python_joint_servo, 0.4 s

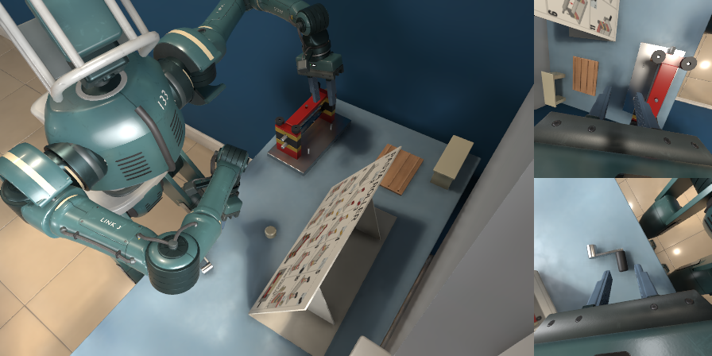R joints 87 -6 -106 107 -80 98 -141, 225 0 64, -13 -46 -88, -96 27 1, 40. L joints 87 109 -74 130 -80 82 -72, 303 416 206, 26 -11 -96, -96 4 -27, 40. Torso joints 329. Base. Camera 695 -306 950, -39 46 -80, 81 58 -7
right.servo_j([1.512, -0.104, -1.846, 1.868, -1.389, 1.713, -2.461])
right.gripper.move(0.040)
left.servo_j([1.510, 1.911, -1.290, 2.266, -1.403, 1.439, -1.257])
left.gripper.move(0.040)
torso.move(0.329)
base.move(0.000, 0.000, 0.000)

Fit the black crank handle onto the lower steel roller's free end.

right.servo_j([1.473, -0.093, -1.901, 1.863, -1.445, 1.676, -2.469])
left.gripper.move(0.041)
